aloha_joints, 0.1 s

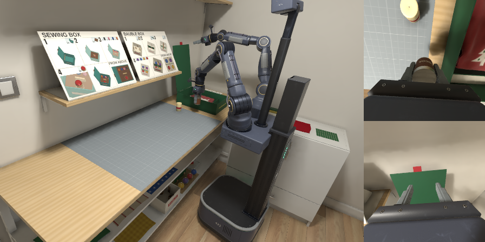R joints -4 23 12 69 -40 26 18, 699 -189 504, 92 13 -36, 13 -99 0, 59. L joints -39 48 -21 91 -3 50 33, 477 23 110, 0 -1 -100, 13 -99 1, 47. Torso joints 556. Base. Camera -371 1301 684, 54 -71 -45, -76 -64 9
[-0.682, 0.844, -0.375, 1.591, -0.051, 0.878, 0.574, 0.43, -0.074, 0.394, 0.218, 1.209, -0.704, 0.457, 0.307, 0.54, 0.556, 0.000, 0.000, 0.000]

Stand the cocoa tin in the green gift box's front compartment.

[-0.732, 0.820, -0.375, 1.577, -0.050, 0.930, 0.613, 0.34, -0.087, 0.421, 0.215, 1.168, -0.711, 0.467, 0.306, 0.54, 0.556, 0.000, 0.000, 0.000]
